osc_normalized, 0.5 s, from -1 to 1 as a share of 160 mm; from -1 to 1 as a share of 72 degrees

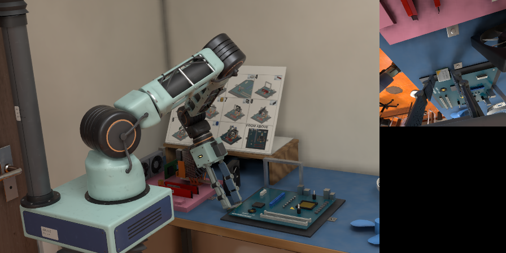R 516 -3 21, -4 -44 -90, 100 -2 -4, 49. Base. Camera -940 -894 726, 79 55 -27, 55 -83 -8

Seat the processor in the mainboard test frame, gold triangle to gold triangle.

[0.001, -0.021, -0.042, -0.008, -0.012, 0.006, 0.29, 0.000, 0.000, 0.000]
